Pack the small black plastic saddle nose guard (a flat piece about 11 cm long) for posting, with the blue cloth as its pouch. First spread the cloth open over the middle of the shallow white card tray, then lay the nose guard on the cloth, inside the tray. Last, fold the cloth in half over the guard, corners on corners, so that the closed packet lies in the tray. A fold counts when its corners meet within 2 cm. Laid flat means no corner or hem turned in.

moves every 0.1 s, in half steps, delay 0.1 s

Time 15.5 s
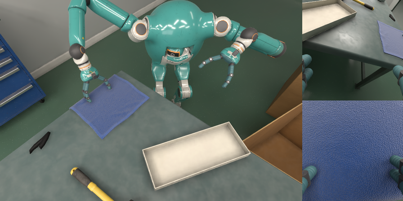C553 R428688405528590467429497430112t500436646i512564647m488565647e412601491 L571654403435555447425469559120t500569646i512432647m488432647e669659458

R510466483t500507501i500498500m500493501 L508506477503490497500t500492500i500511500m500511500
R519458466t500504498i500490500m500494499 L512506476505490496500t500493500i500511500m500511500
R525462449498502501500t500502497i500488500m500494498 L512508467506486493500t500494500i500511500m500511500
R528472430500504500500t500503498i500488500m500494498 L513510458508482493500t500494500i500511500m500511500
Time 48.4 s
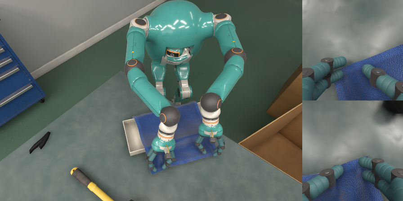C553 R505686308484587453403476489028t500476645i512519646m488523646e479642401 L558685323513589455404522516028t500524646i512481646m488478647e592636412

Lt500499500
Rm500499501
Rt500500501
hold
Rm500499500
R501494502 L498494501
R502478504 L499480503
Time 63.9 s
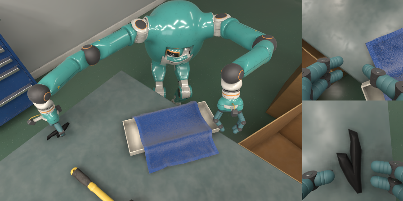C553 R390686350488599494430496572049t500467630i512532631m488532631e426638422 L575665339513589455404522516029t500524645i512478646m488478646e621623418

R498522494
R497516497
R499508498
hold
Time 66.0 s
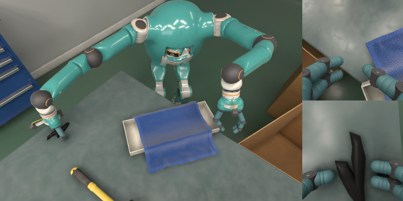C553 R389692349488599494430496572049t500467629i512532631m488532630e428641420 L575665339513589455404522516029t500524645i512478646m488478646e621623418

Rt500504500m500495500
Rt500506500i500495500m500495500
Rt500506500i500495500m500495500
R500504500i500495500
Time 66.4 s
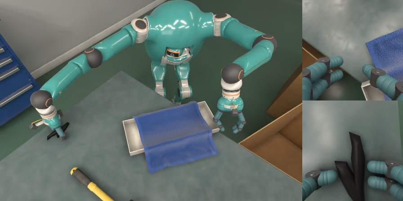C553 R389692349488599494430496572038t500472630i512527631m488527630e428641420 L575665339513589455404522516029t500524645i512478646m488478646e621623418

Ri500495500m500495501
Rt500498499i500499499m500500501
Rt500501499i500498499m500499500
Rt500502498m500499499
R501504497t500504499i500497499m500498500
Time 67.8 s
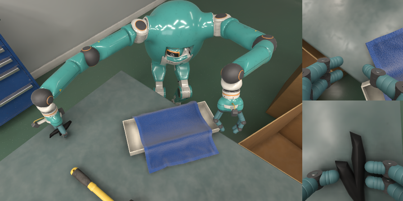C553 R392692353493600496431498572034t500473630i512524630m488525630e422642425 L575665339513589455404522516029t500524645i512478646m488478646e621623418

R516502524503500492500
R516502524503500492500
R513502521503500492500
R510502513503500492500
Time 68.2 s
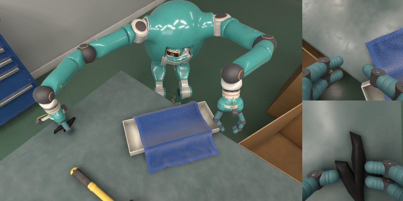C553 R396692358498600499430500572034t500473630i512524630m488524630e418642430 L575665339513589455404522516029t500524645i512478646m488478646e621623418

R505504507
hold
hold
hold
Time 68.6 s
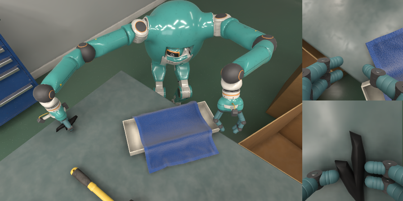C553 R397692359500600499431501572034t500473630i512524630m488524630e417642431 L575665339513589455404522516029t500524645i512478646m488478646e621623418

R500498500
R500492500
R500480500
R500466500
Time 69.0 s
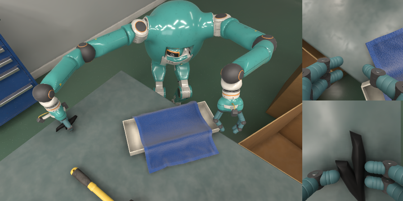C553 R397691359501600500431501572033t500474630i512524630m488524630e417641431 L575665339513589455404522516029t500524645i512478646m488478646e621623418

R503452501i500497500m500498499
R509444501
R534448499500504500500
R566460497500508500500
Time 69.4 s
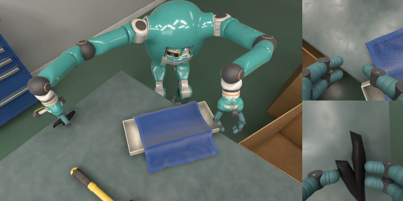C553 R398680359501600500431501572033t500474630i512524631m488524630e418637430 L575665339513589455404522515029t500524645i512478646m488478646e621623418

R587476497500510500500
R601488498502512499500
R604496496502512499500
R606498496502512499500
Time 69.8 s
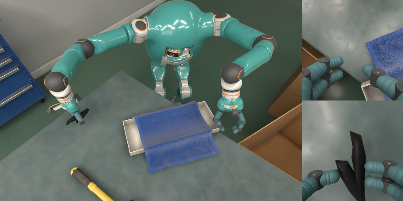C553 R421676358500600500438500578033t500474630i512524631m488524630e418637431 L575665339513589455404522516029t500524645i512478646m488478646e621623418

R606498496502512499500
R606496496499512498500
R606496496499512498500
R604498496502512499500e529496471
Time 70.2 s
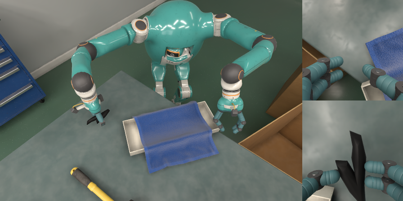C553 R442675358500600499444501583033t500474630i512524631m488524630e420638428 L575665339513589455404522515029t500524645i512478646m488478646e621623418

R604498496502512499500e533490469
R604496496499512498500e535486469
R606498496499512498500e540490466
R604496496502512499500e551496460
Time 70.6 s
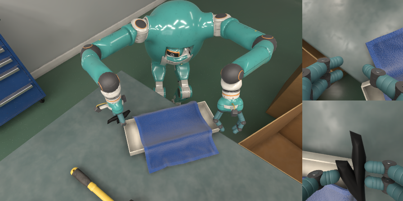C553 R468674357500600499453501588033t500474630i512524631m488524630e430636419 L575665339513589455404522516029t500524645i512478646m488478646e621623418

R606498496502510499500e554490463
R604498496499510498500e555486465
R604496496499512498500e561492464
R604498496502512499500e571498462
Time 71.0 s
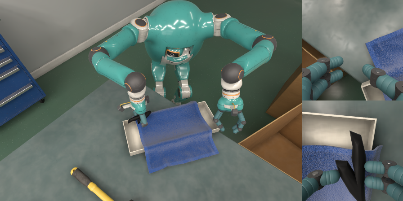C553 R488674356500600500460501592033t500474630i512524631m488524630e439634413 L575666339513589455404522516029t500524645i512478646m488478646e621623418

R605496494500512500500e573496468
R604500496500512500500e577496471
R594512496499510498500
R578526496499508498500
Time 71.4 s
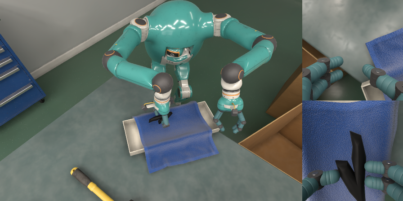C553 R511674355500600500468500595033t500474630i512524631m488524630e455633405 L575665339513589455404522515029t500524645i512478646m488478646e621623418

R545542499500506500500
R517552500
R502548499
R499536498
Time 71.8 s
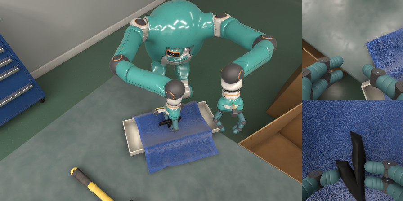C553 R519683355500600500471500596033t500474630i512524631m488524630e463637403 L575665339513589455404522516029t500524645i512478646m488478646e621623418

R500526500
R500518500
R498510501
Rt500503499i500496499
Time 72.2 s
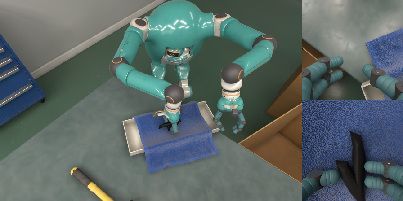C553 R519689355501600500471500596033t500474630i512524631m488524630e462640403 L575665339513589455404522515029t500524645i512478646m488478646e621623418

hold
hold
R499502498
R499506498
R500508500
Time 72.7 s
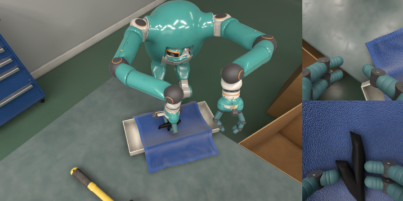C553 R519689355501600500471500596033t500474630i512524631m488524630e462641403 L575665339513589455404522516029t500524645i512478646m488478646e621623418

Ri500496498
R500502500t500501499i500498499m500499500
Rt500497500i500503499m500504500
Rt500495500i500507500m500507501
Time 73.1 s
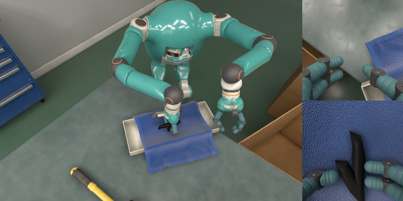C553 R519690355501600500471500596033t500473630i512524631m488524630e462641403 L575665339513589455404522516029t500524645i512478646m488478646e621623418

Rt500494500
Rt500496500
Rm500502500
hold
hold
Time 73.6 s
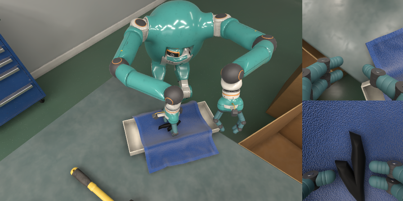C553 R519690355501600500471500596045t500468630i512530631m488530631e462641403 L575665339513589455404522516029t500524645i512478646m488478646e621623418

hold
R500484500
R500466500
R497446497
R493440494500498500500
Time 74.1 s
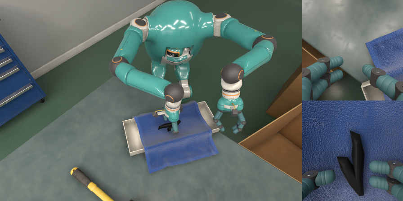C553 R519685355501600500471500596046t500468630i512530631m488531631e462640403 L575665339513589455404522516029t500524645i512478646m488478646e621623418

R491446489496490502500
R488458481493480505500
R485468478490474506500
R484472476490470506500
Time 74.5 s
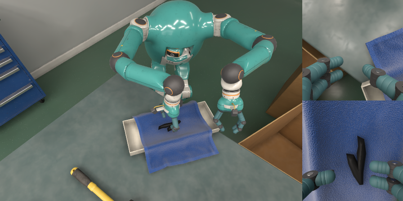C553 R517674352499600496462503592046t500468630i512530631m488531631e464633403 L575665339513589455404522515029t500524645i512478646m488478646e621623418

R481474473488468507500
R480474472488468507500
R477476470488468507500
R478476472490468506500
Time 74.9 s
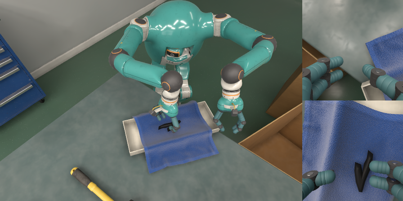C553 R512668345496599487440508580046t500468630i512530631m488531631e464630404 L575665339513589455404522516029t500524645i512478646m488478646e621623418

R477474470488470507500
R480474472488470507500
R482480477491474506500
R486486482493482505500
